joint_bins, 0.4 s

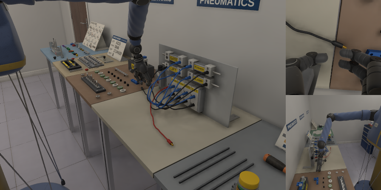R joints 89 17 -124 85 -51 -12 70, 858 -58 39, 24 -1 -97, 2 100 0, 26, tips 0 -25 159, 15 23 160, -15 24 160. Torso joints 877. Base. Camera 41 -1212 639, 51 74 -43, 82 -58 -3

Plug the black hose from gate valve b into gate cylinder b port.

129 133 131 128 131 144 64 43 128 128 128 128 128 128 128 128 128 126 128 128 128
